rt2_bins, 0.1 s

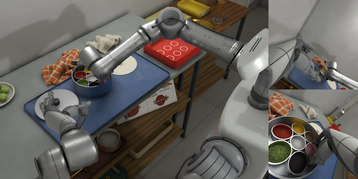R 713 -68 51, -10 -4 -99, 31 -95 0, 34, tips 13 15 134, 16 83 135, 7 48 68, -11 47 60. L 536 295 325, 39 -87 -30, -91 -41 2, 104, tips 9 10 133, 25 -112 135, 6 -113 135, -11 -113 131. Base. Camera 27 688 966, 41 -59 -70, -82 -57 1

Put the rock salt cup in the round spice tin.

0 128 128 128 128 128 128 208 128 129 128 128 128 128 128 128 128 128 128 128 128 128 128 128 128 128 0 128 128 128 128 128 128 128 128 128 128 128 128 128 128 128
